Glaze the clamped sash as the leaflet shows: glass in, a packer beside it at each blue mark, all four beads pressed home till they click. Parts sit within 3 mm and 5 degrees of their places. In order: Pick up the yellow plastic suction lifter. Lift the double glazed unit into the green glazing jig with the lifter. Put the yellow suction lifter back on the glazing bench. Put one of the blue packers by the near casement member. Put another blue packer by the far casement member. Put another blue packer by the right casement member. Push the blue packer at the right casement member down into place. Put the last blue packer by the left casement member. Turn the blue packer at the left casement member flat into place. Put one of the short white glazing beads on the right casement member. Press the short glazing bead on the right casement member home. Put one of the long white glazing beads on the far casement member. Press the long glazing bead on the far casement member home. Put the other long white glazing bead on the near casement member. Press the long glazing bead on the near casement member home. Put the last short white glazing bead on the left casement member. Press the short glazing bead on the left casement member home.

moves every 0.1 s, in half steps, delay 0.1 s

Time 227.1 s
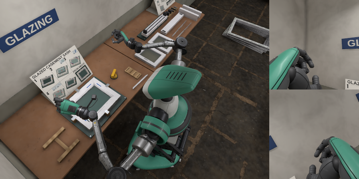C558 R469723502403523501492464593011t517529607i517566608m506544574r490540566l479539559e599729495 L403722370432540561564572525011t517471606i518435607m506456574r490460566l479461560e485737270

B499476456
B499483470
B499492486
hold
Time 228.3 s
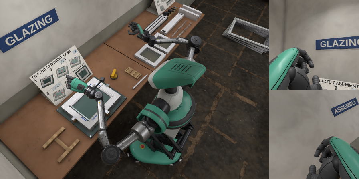C558 R494723524404523514505464593011t517529607i517566608m506544574r490540566l479539559e622729499 L411722403441540570567572516011t517471606i518435607m506456574r490460566l479461560e478737292

hold
L512504521493500497500t500501500i500499500
L524510543483500493500
L534514566474500489500
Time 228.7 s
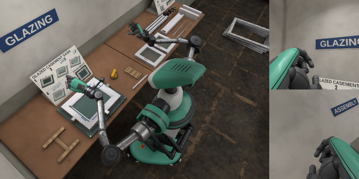C558 R494723524404523514505464593011t517529607i517566608m506544574r490540566l479539559e622729499 L412723404441541570568572514011t517472606i518435607m506456574r490460566l479461560e478736293

L542518579466500487500
L548522589464502485500e454462581
L553524592466504485500e458458590
L555528592471504484500e463462595
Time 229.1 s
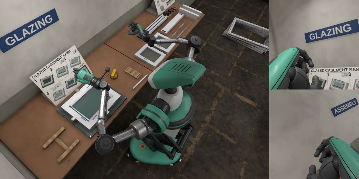C558 R494723524404523514505464593011t517529607i517566608m506544574r490540566l479539559e622729499 L420727419446560559574567498012t517472607i518434607m506456574r490460566l479461560e469731307

L560530591474506485500e471468596
L562532588480508488500e478474591
L565534584486508489500e485480587
L568538579492510490500e491488580
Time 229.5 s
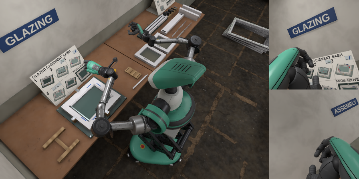C558 R494723524404523514505464593011t517529607i517566608m506544574r490540566l479539559e622728499 L433734438455575548580558483012t517472607i518434607m506456574r490460566l479461560e463724326

L573538575496510491500e494494570
L574542568500512492500e497504567
L580542562503512493500e500510565
L583546553505512493500e501516559
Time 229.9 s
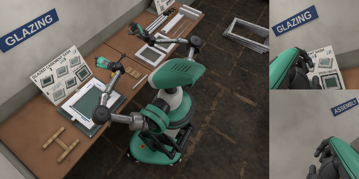C558 R494723524404523514505464593011t517529607i517566608m506544574r490540566l479539559e622729499 L448743454464580547582552475012t517472607i518434607m506456574r490460566l479461560e462723343

L587548547503512493500e503516558
L590552538501512494500e505516556
L592554530499510494500e507518556
L594552520497510493500e510514553
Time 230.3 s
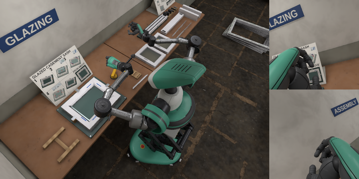C558 R494723524404523514505464593011t517529607i517566608m506544574r490540566l479539559e622729499 L467753464472581552582549469012t517472607i518434607m506456574r490460566l479461560e463726355

L596552511493510493500e512512551
L597552505487510493500e516510554
L597554503481510492500e519514559
L595552504475510491500e525510562
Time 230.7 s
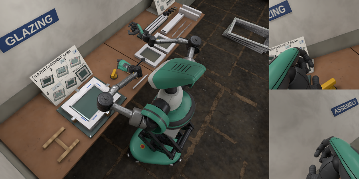C558 R494723524404523514505464593011t517529607i517566608m506544574r490540566l479539559e622729499 L487765467479584549582543461012t517472607i518434607m506456574r490460566l479461560e466729366

L595554504471510490500e530512565
L591554503467508490500e534514566
L585560504465508489500e538518565
L568570505463508489500e536524556
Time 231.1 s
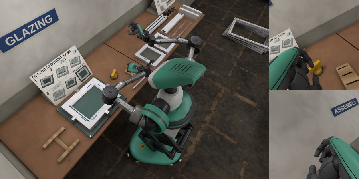C558 R494723524404523514505464593011t517529607i517566608m506544574r490540566l479539559e622729499 L507777467488594533581529449012t517472607i518434607m506456574r490460566l479461560e472731380

L550580506464508487500e532530545
L530590504466508487500e519556528
L515594505472508488500e513588515
L508592502483504493500e511600504
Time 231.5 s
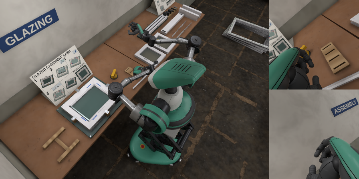C558 R494723524404523514505464593011t517529607i517566608m506544574r490540566l479539559e622729499 L519796467498600505579505439012t517472607i518434607m506456574r490460566l479461560e479744390

L506580501e511592496
L504562499500500500500e512576492
L504544499e510558490
L500522500e505532493
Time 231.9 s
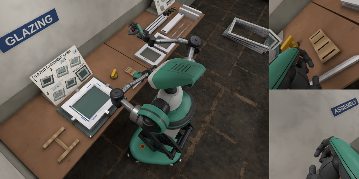C558 R494723524404523514505464593011t517529607i517566608m506544574r490540566l479539559e622729499 L521811467500600499578500438012t517472607i518434607m506456574r490460566l479461560e481758390

hold
hold
hold
L501508494
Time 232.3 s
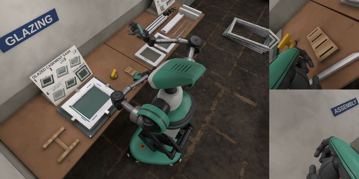C558 R494723524404523514505464593011t517529607i517566608m506544574r490540566l479539559e622729499 L521814467500600500578500438012t517472607i518434607m506456574r490460566l479461560e482762389

L502518488500502498500
L502524488
L502524492
L503520496
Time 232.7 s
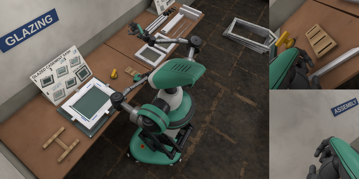C558 R494723524404523514505464593011t517529607i517566608m506544574r490540566l479539559e622729499 L521818465501600500578499437012t517472607i518434607m506456574r490460566l479461560e481764387

L500516500
L500512500
L500510500
hold
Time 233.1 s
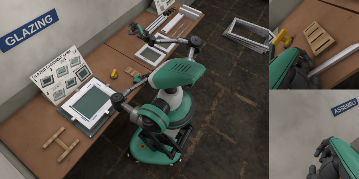C558 R494723524404523514505464593011t517529607i517566608m506544574r490540566l479539559e622729499 L521822465501600500578499437012t517472607i518434607m506456574r490460566l479461560e482766387

hold
hold
L502500498
L500502498
L500502500
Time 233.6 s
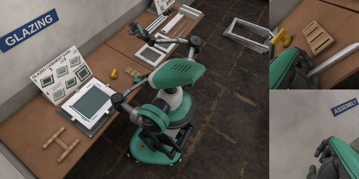C558 R494723524404523514505464593011t517529607i517566608m506544574r490540566l479539559e622729499 L521822465501600500578499437012t517472607i518434607m506456574r490460566l479461560e482766387

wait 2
Lt500497500i500502501
Lt500495500i500504501
hold
Lt500497500i500505500
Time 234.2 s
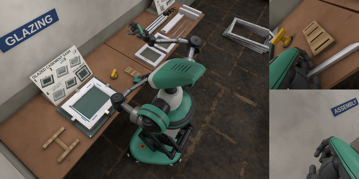C558 R494723524404523514505464593011t517529607i517566608m506544574r490540566l479539559e622729499 L521822465501600500578500437009t517470607i518436608m506456574r490460566l479461560e482766387

Lt500498500i500505500
hold
Lt500501499i500501499
L500502498500500500500t501497497i501504497m500500498r500499498l500499498
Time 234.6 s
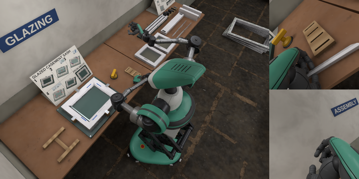C558 R494723524404523514505464593011t517529607i517566608m506544574r490540566l479539559e622729499 L521822465500600500578500437005t517468607i518440608m506456574r490460566l479461560e482766387

Lt501493496i501507496m500500497r500500497l500500497
Lm500500497r500500497l501500497
Lt501492497i502509497m500500497r500500497l501500497
Lm500500497r500500497
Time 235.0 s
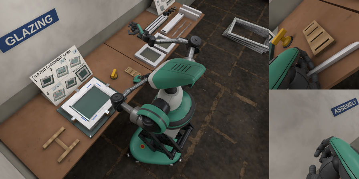C558 R494723524404523514505464593011t517529607i517566608m506544574r490540566l479539559e622729499 L521822465500600500578500437004t518467605i518440607m507456571r490460563l479461557e482766387

L500498500m500500497r500500497l500500498
L502490500i501509496m500500497r500500497l500500498
L500474500
L496440497t500492496i501509495m500500497r500499497l500499498e489470502
